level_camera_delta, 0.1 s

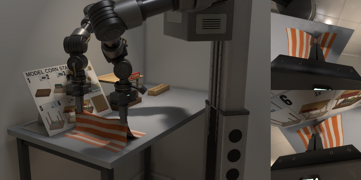R -247 424 1395, 0 100 0, 61 0 79, 2. L -49 424 1244, 0 100 0, -61 0 -79, 2. Base. Camera 519, 0 23 97, 100 0 0

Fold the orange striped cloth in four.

R474465466500500500503 L474465466500500500498 B500500500
